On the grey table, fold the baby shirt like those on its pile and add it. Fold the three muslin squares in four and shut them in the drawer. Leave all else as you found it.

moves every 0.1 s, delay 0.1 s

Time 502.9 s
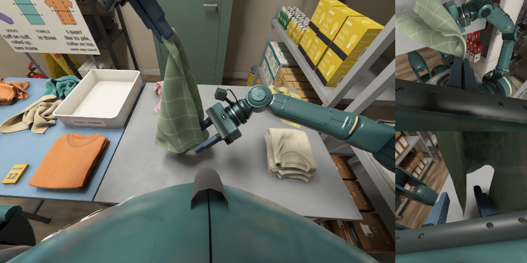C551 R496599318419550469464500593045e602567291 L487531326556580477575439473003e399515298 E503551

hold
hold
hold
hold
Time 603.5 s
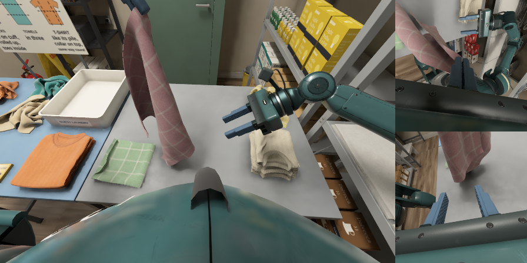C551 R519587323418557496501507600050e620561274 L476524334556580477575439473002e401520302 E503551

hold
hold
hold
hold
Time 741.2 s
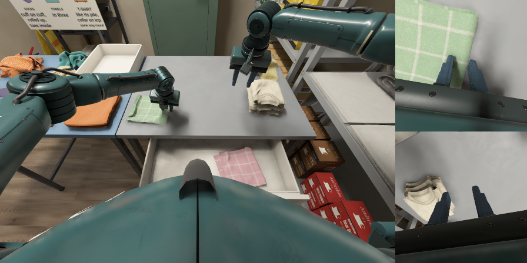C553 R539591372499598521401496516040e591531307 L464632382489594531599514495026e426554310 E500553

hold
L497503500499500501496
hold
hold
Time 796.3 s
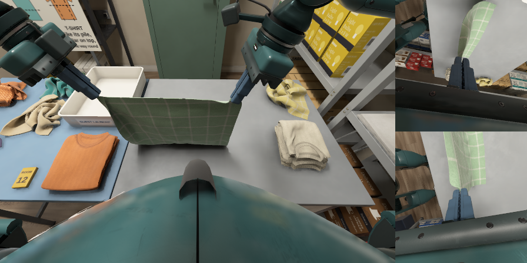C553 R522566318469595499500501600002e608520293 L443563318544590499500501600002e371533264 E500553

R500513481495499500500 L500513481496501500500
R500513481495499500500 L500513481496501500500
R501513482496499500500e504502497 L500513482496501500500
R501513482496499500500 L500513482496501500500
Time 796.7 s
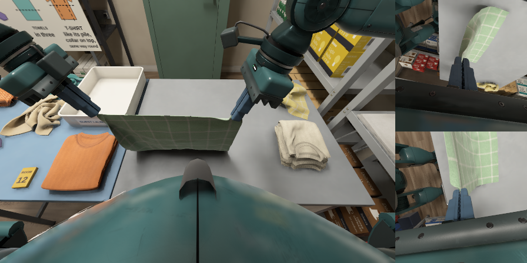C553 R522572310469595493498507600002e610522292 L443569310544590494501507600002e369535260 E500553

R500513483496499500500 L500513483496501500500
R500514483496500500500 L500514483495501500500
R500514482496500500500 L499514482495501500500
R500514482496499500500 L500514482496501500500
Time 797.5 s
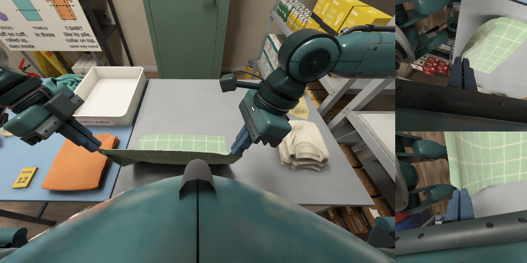C553 R522584296469593482497518598002e612528291 L443580296544588483504517598002e367538252 E500553

R500510488497499500500 L500510489
R500508490 L500508491498500500500
R500504495499500500500 L500504494
hold
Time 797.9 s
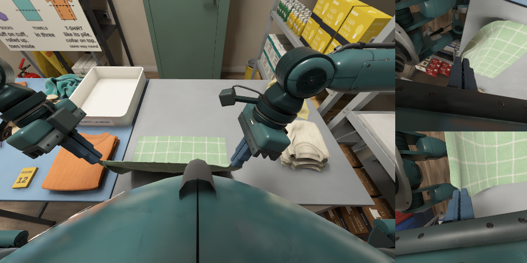C553 R522587292469593479496520598002e612530291 L443584292544588480504520598002e366538249 E500553

hold
hold
hold
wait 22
R500505501499500499500 L500505501499500501500
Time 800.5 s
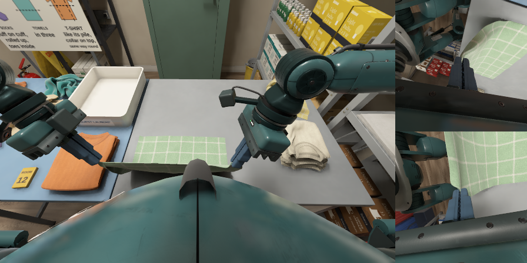C553 R522587292469593479496521598002e612530291 L443584292544588480504520598002e366538249 E500553

R500510502498499499500 L500510502498501502500
R500513502497499499500 L500514504498501502500
R500514503497500499500e497505504 L500515504498501502500
R500516503496500499500e495504505 L499516504497501502500
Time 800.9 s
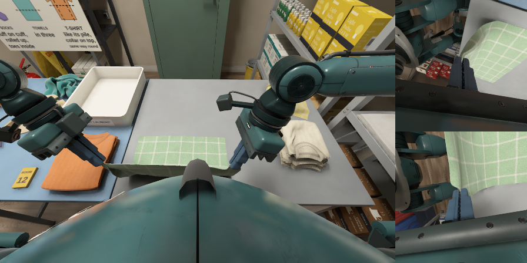C553 R522592293471592476496524597002e611532293 L443589293541588477505523597002e367539253 E500553

R500516504496499499500 L499517505497501503500
R500515505496499499500 L500516505497501503500
R501514505496499498500 L500514506497501503500
R501512506496499498500 L500513508497501503500e505499517
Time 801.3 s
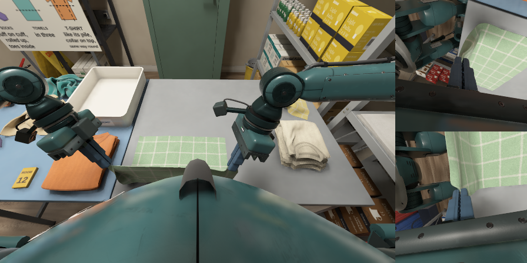C553 R522599295473591469495530595002e608535295 L443596296537589472505528596002e369541259 E500553

R500511508496499499500 L500512510497501503500e505500516
R500510512496500499500 L500510513498501504500
R500509515496500499500 L500510515497501504500
R500508516496499499500 L500510517497501504500
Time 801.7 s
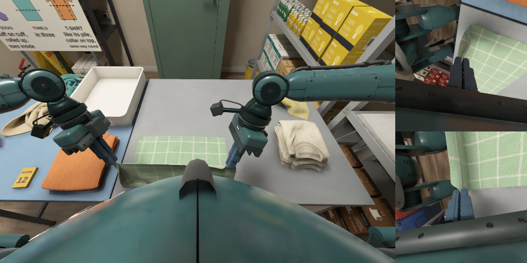C553 R522603300475590464495536593002e605538298 L443601301532589468505532594002e372541267 E500553

R500508518496499499500 L500510519497501504500
R500508519496499500500 L500509520498501504500
R500509519496499500500 L500510521498501504500
R500510519496500499500 L500511520498501504500
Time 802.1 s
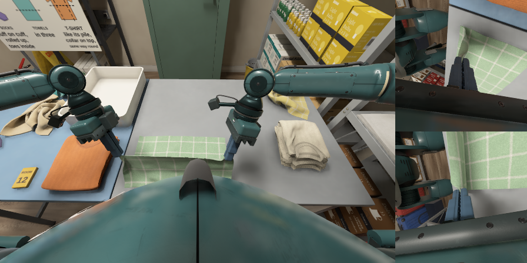C553 R522608309476587457493543590002e601541301 L443606311526589463505537593002e377543276 E500553

R500511519497500499500 L499512520497501503500
R500512520497499499500e485504509 L499513520498501503500
R500514520497499498500 L500514521499501504500
R500515521497499498500 L500516522499501504500
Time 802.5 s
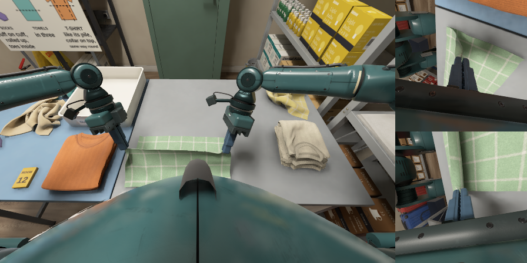C553 R522612316478585453494547588002e595544305 L443611318522589460504540592002e383546285 E500553

R500517523497499498500 L500518524499501504500e519504521
R500518524497499498500 L500519524499501504500
R500519523497500498500 L500520525499501504500
R500519523498500498500 L500520523499501503500
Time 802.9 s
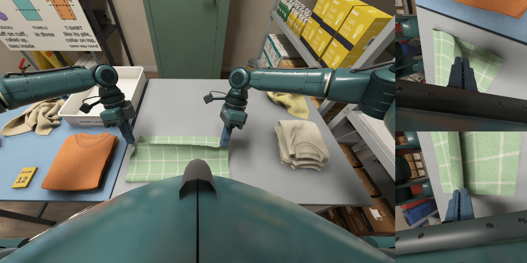C553 R522620326481583448494552585002e586549308 L443619329516589458503542591002e392548294 E500553

R500518522498499498500 L500519523500500503500
R500517520498499499500 L500518522500500503500
R500515519498499499500 L500516519500501503500
R500513516 L500513516500501503500
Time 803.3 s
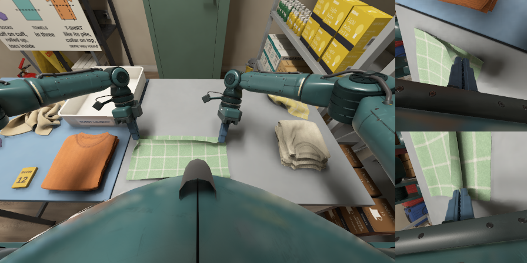C553 R522627335483582445494555583002e575555310 L443626338512589457502543590002e401553300 E500553

R500510512499500499500 L500510512
R500506507 L500506507500500501500
L500502503
hold
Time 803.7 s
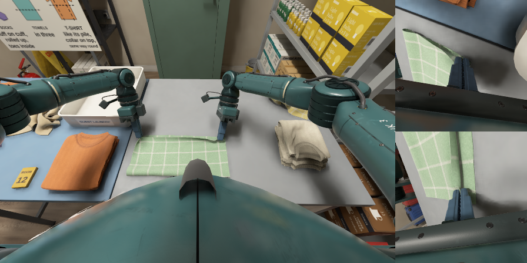C553 R522630338483581444494556583002e569558311 L443629341510589456502544590002e405554302 E500553

hold
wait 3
R500500500500500500515 L500500500500500500515
R500500500500500500506 L500500500500500500506
R500500500500500500507 L500500501500500500506
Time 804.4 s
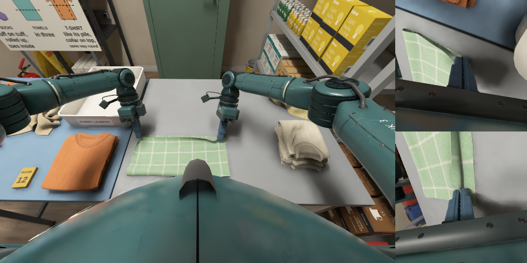C553 R522630338484581444494556583009e570558311 L443629341510589457502543590005e405554302 E500553

hold
hold
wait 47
R500500500500500500505 L500500500500500500505
L500500501
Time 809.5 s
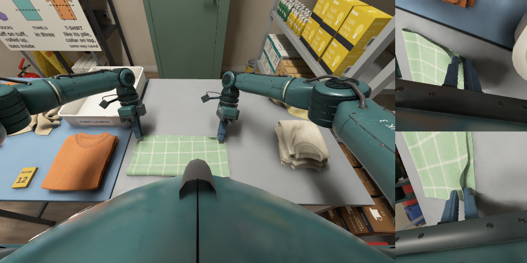C553 R522630338484581444494556583012e570558311 L443629341510589457502544590012e406554302 E500553

R500499502500500499505 L500500503500500500506
R500498507502500499500 L500499506501500500500
R500498512504499499500e492493503 L500498510502500501500
R500497517506499498500 L500497515504500501500
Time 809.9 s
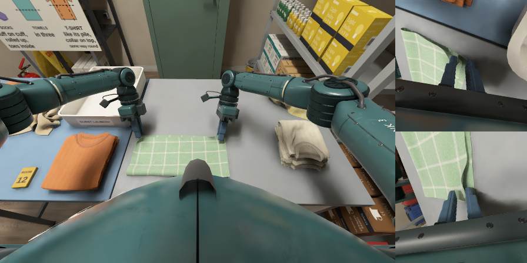C553 R522629341485583446495553584017e568556312 L443629344510590458501542591018e407554303 E500553

R500496520508500496504 L500497516505500502504
R500496517509500496500 L501496514506500502500
R502493512510501496505 L502493510507501502505
R504488505510505495500 L504487506508504500500e492487499
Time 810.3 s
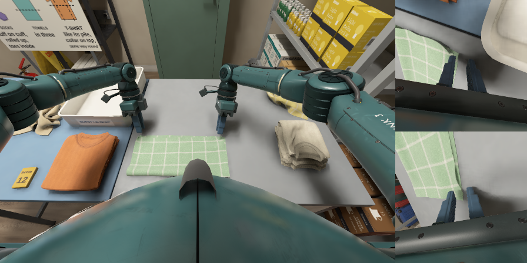C553 R522628347489589456497544590025e567552312 L443627349508593464501536593026e408553304 E500553

R506482500511508495504 L506481503508507499504e489483497
R507475498512510495500 L509475502509508499500
R507472497512510496504 L510473501509508499504
R506474496510509496500 L509475501508507498500
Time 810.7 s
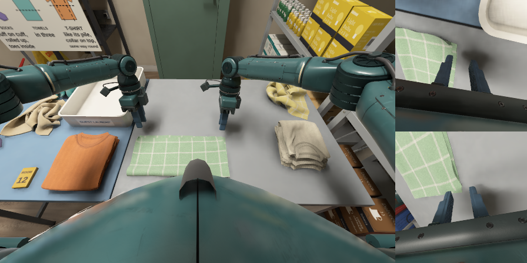C553 R525618348492597475513525596034e580542311 L447617351505597478512522597035e403546303 E500553

R505481497507507497500 L506481501506506499500
R502491499
R501498500501501500500
Re498496501
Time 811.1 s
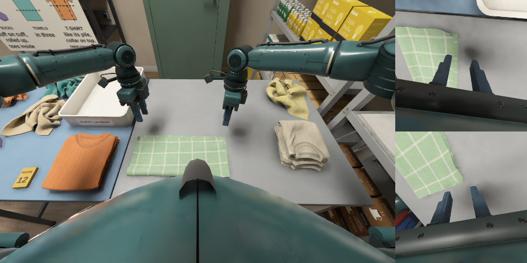C553 R526612347493598482519519596034e584537310 L448612351505598483517516597035e402543302 E500553

L500500500
hold
R500500499500501500504 L502499500500501499504
R501499494501505499500 L506498499500504499500
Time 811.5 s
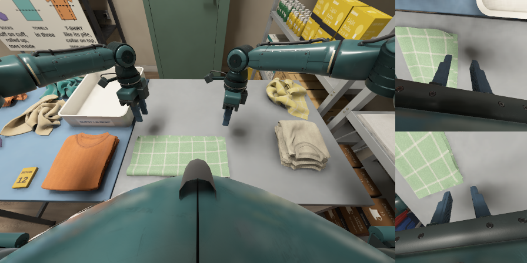C553 R526612347493598483520518596036e584537310 L448612351505598482517516597035e402543302 E500553

R501499489502509499500 L511498498501506499500
R502499486503512500500 L514496498501508499500
R502499484503514500500 L515496498501509499500
R503498481503515499500e514490493 L516495497501510499500
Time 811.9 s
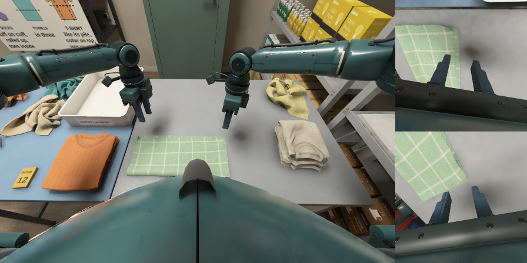C553 R526612341491599488536514592038e590534307 L454611350505598483529515595039e404543303 E500553

R503498480503516499500e514487492 L517495497501511499500
R502498479503517499500e513489492 L518495497501512499500
R503499478504517499500 L520495496500512499500e511496506
R503498478504518499500 L520495496500512499500
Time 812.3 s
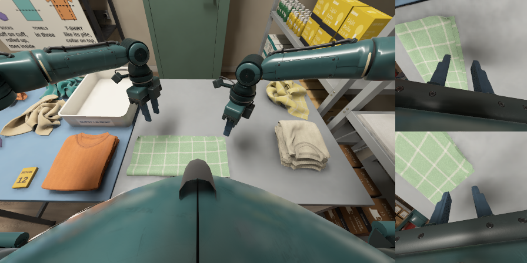C553 R527611333490599495555510583038e596529304 L461609349503599484543513589039e408542306 E500553

R503498478504518499504 L521495496501513499504
R503498478504518499500 L521495496501513499500
R502499479503518499500 L522495496501513499500
R502499481503518499500 L523495496501513499500
